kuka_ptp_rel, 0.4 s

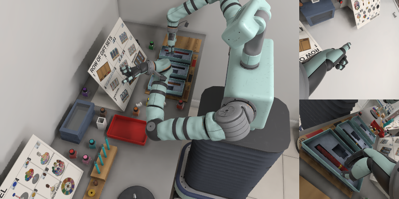R joints 76 91 -98 95 147 -63 -74, 404 -414 47, -3 -20 -98, 0 98 -20, 19, tips 13 24 105, 20 55 105, 5 55 105. L joints 66 17 -57 102 -2 -146 -47, 509 86 372, 35 43 83, -79 -34 51, 0, tips 54 -80 67, 19 -41 58, 4 -41 59. Torso joints 239. Base. Camera 208 791 1142, 16 -59 -79, -96 -27 0

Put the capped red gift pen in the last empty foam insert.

R: PTP_REL {A1 0.48, A2 0.58, A3 0.22, A4 0.45, A5 0.11, A6 -0.73, A7 0.63}
R: GRIP(19.5)
